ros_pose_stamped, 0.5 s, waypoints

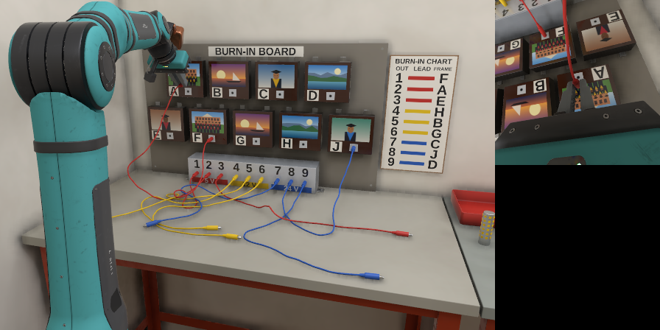R 771 279 1129, 72 11 -68, -14 99 0, 11. Camera -325 -465 1277, 86 41 -30, 43 -90 -1
pose: {position: {x: 0.7710, y: 0.2785, z: 1.1290}, orientation: {x: -0.065, y: 0.914, z: 0.029, w: 0.398}}
gripper: {position: 0.0105}

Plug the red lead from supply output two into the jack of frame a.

pose: {position: {x: 0.7836, y: 0.2808, z: 1.1031}, orientation: {x: -0.065, y: 0.920, z: 0.029, w: 0.386}}
gripper: {position: 0.0000}
